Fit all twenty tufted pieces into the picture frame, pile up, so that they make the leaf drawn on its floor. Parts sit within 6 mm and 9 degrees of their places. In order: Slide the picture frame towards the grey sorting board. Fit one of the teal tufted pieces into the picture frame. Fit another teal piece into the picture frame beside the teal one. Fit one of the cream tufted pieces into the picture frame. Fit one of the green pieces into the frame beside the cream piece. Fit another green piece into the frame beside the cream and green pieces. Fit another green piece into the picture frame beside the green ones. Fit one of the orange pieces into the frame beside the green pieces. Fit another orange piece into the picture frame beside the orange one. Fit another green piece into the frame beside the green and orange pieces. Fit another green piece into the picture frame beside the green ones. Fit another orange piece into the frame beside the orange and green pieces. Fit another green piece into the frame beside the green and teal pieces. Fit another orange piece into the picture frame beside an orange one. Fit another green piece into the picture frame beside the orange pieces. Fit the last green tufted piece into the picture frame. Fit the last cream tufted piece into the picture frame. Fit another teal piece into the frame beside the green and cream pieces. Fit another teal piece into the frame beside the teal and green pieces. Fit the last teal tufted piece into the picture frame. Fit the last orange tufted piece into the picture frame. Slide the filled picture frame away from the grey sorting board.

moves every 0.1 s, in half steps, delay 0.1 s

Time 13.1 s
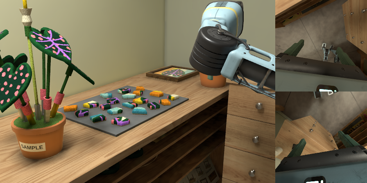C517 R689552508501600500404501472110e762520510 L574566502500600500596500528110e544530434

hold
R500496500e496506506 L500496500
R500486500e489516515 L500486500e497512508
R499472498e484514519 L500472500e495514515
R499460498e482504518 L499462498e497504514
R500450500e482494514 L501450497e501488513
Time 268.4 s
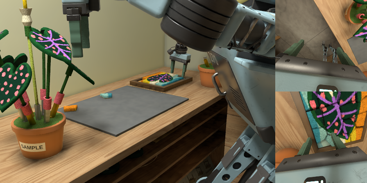C517 R558603673490599509425487564058e610499633 L467527417500600500497500600110e522505375

R452484468e484492504
R436484455e473492509
R414482442e465498514
R401482432e458510519
R395482426
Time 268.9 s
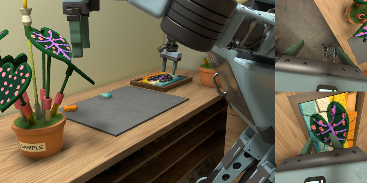C517 R541598662490599509425487564056e605497635 L467527417500600500497500600110e522505375

R395486426
R395492426
R393494427500502500500
R393498429497510499500
R395500428497520497500
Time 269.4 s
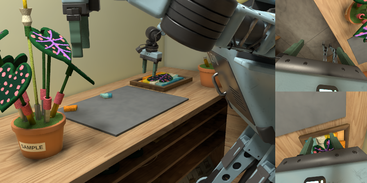C517 R512595643491599509425487565056e588505641 L467527417500600500497500600110e522505375

R395506428495532498500
R397508427495540498500
R396512425494544496500
R396516425494546496500e385578473
R397520427492544497500e390566463
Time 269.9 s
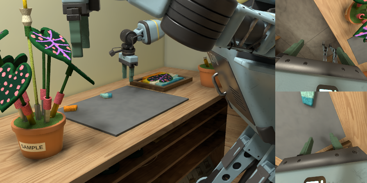C517 R484598623497600507451493587056e562526642 L467527417500600500497500600110e522505375

R401520432493544499500e395556454
R418522441493542499500e415542455
R436518453494538500500
R458514470496532502500
R475512482498522501500
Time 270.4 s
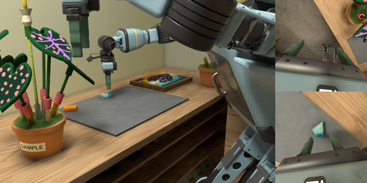C517 R462603608500600501487499599056e536540631 L467527417500600500497500600110e522505375

R488506492498512501500
hold
hold
hold
R502516499500498500500
R504530498
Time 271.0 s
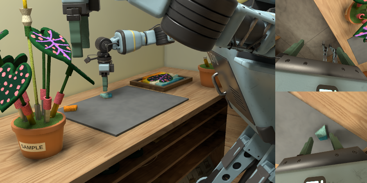C517 R460604606500600500495500600056e533542629 L467527417500600500497500600110e522505375

R502538499500498500500
R500536500
R500528500
R500516500
R500506500
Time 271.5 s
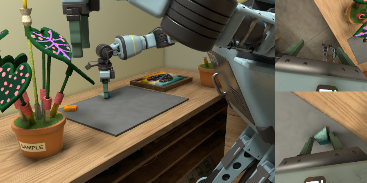C517 R461612606500600500494500600056e533545628 L467527417500600500497500600110e522505375

hold
R500500500
R500500500500500500486
hold
hold
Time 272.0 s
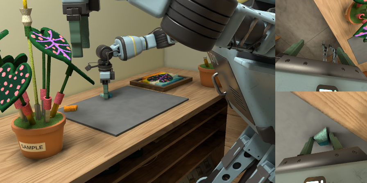C517 R460613606500600500494500600047e533545628 L467527417500600500497500600110e522505375

hold
hold
R500500500500500500497
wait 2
R500498500
R500492500
R500482500
R500474500
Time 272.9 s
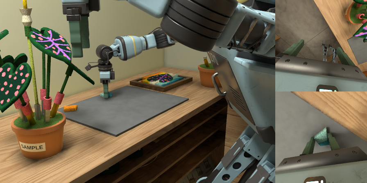C517 R461613606500600500494500600044e533545628 L467527417500600500497500600110e522505375

R500468500
R500472500
R500480500
R500490500
hold
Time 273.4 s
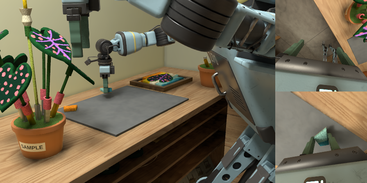C517 R461606606500600500494500600044e533542629 L467527417500600500497500600110e522505375

hold
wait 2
R512494508500504500500
R525488520500508500500
R545484536500514500500
R562482546500518500500
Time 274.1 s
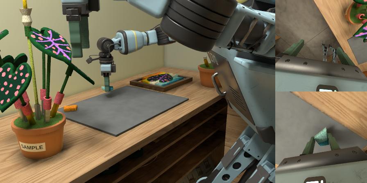C517 R463604608500600500497500600044e536541631 L467527417500600500497500600110e522505375

R581480560500518500500
R596480571499518498500
R602482575497520499500
R602484575498520501500
R600486576500518500500
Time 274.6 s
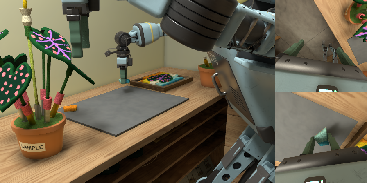C517 R485599624500600500514500599044e558529641 L467527417500600500497500600110e522505375

R600490576499518498500
R602492575499518498500e585432498
R602496575500518500500e581440491
R600498576500520500500
R601500578502520499500
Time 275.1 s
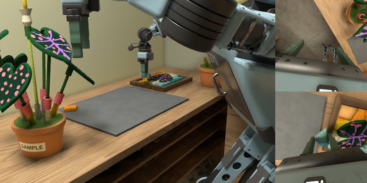C517 R510597642500600500529500596044e582509643 L467528417500600500497500600110e522505375

R602506575502518499500
R602508575500518500500e551470482
R602510577499518498500e545482484
R600512576500518500500e540490486
R597516575500520500500e533498491
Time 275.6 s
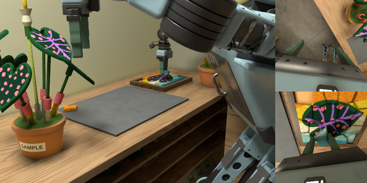C517 R540598665500600500547500588044e597499638 L467528417500600500497500600110e522505375

R594518572500520500500e526506494
R581518560502518499500e518510497
R564516545501516497500
R541512531499512498500
R525510520500508500500
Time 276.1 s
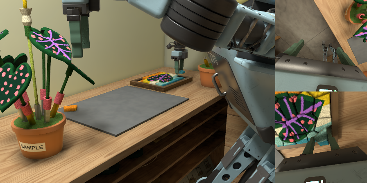C517 R563602681500600500562500579044e604500636 L467527417500600500497500600110e522505375

R510506509502506499500
R503500503
hold
hold
R499508498
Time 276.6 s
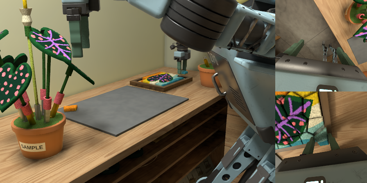C517 R566603684500600500565500576044e604501636 L467527417500600500497500600110e522505375

R501516497
R501520497497500499500
R499518498
R493512499
R490506497499500503500
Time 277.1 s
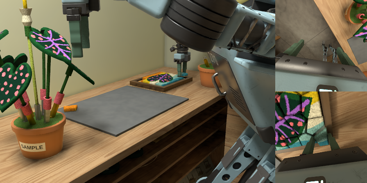C517 R566607684501600499565500576044e602503637 L467527417500600500497500600110e522505375

R493502499490500508500
R498502501483500516500
R502502504484500515500
R503502503490500508517
hold
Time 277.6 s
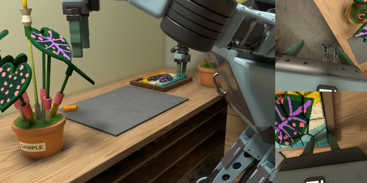C517 R565608684492599490565513575044e603507638 L467527417500600500497500600110e522505375

hold
hold
hold
hold
R502492499
R502484499
